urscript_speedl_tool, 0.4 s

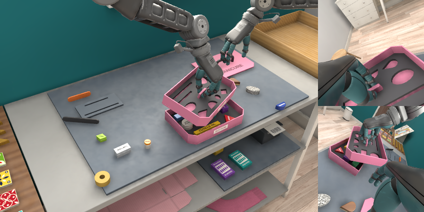R 295 673 1098, 0 100 0, -85 0 -53, 73, tips 15 3 124, 24 91 126, 6 91 125, -10 40 66. L 149 681 890, -18 98 9, -82 -21 53, 3, tips 14 -38 124, 23 -55 126, 6 -56 125, -10 -43 56. Base. Camera 1560, 0 64 77, 100 0 0

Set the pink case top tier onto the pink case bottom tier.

speedl(in_tool([0.000, 0.000, 0.000, 0.00, 0.00, 0.00]), a=5) # right
rq_move(60) # right
set_thumb([0.000, 0.000, 0.000]) # right
set_index([0.000, 0.000, 0.000]) # right
set_middle([0.000, 0.000, 0.000]) # right
set_ring([0.000, 0.000, 0.000]) # right
speedl(in_tool([0.015, -0.051, 0.014, 0.29, -0.08, 0.60]), a=5) # left
rq_move(255) # left
set_thumb([0.000, 0.000, 0.000]) # left
set_index([0.000, 0.000, 0.000]) # left
set_middle([0.000, 0.000, 0.000]) # left
set_ring([0.000, 0.000, 0.000]) # left
set_base([0.000, 0.000, 0.000])
